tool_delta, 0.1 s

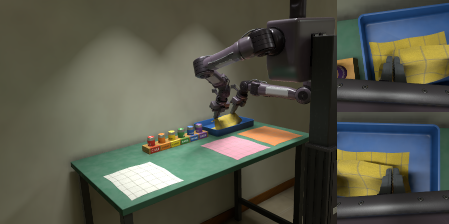R 389 487 1954, -35 85 38, 74 0 68, 2. L 268 490 1872, -19 85 49, 94 0 35, 2. Base. Camera 1412, -1 23 97, 100 6 0

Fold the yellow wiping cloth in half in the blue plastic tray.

R506502514500500500498 L505496513500500500498 B500500500
